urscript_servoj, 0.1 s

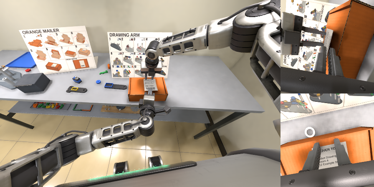R joints 99 22 -123 80 91 -56 66, 555 -131 86, 24 -3 -97, -12 -99 0, 30. L joints 30 6 -82 99 -45 -69 -9, 431 -110 92, 94 -29 -20, -20 3 -98, 6. Torso joints 426. Base. Head -8 52. Camera 114 -10 492, 62 -9 -78, -14 -99 0
servoj([1.7350, 0.3768, -2.1540, 1.3922, 1.5910, -0.9795, 1.1511]) # right
rq_move(185) # right
servoj([0.5153, 0.1111, -1.4356, 1.7248, -0.7825, -1.2129, -0.1603]) # left
rq_move(240) # left
set_torso([0.426])
set_base([0.000, 0.000, 0.0000])
set_head([-0.1392, 0.9017])

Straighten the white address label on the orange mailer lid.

servoj([1.7243, 0.3744, -2.1569, 1.3843, 1.5899, -0.9723, 1.1475]) # right
servoj([0.4714, 0.1340, -1.4491, 1.8192, -0.7764, -1.2736, -0.2079]) # left
rq_move(236) # left
set_base([0.000, 0.000, 0.0001])
